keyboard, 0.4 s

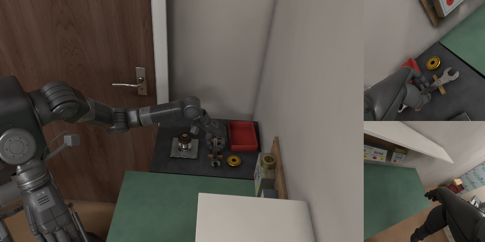R -252 681 380, 0 100 0, 57 0 -82, 96, tips 15 -12 123, 21 106 124, 4 106 125, -13 107 122, -28 104 102. L 143 1034 969, 0 100 0, -100 0 10, 14, tips 15 -33 124, 24 -61 125, 6 -61 125, -10 -40 63, -21 -39 57. Base. Camera 1059, 0 68 74, 100 0 0

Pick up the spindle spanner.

L> a5 r50 w12 e6 x14 ring 0 0 -4 little 0 -1 -3
